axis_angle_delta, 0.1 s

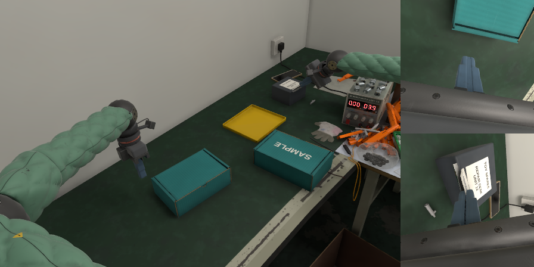R 876 -794 852, 71 -2 -71, 71 -2 71, 0. L 877 56 889, -14 0 -99, -99 6 14, 0. Base. Camera 158 338 1557, 65 -48 -59, -65 -76 -10

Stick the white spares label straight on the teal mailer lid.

right position: -0.1 0.2 0.9; rotation: 0.37 -0.43 -0.82 0.1
left position: 0.0 0.0 0.0
base: 0.0 0.0 0.0
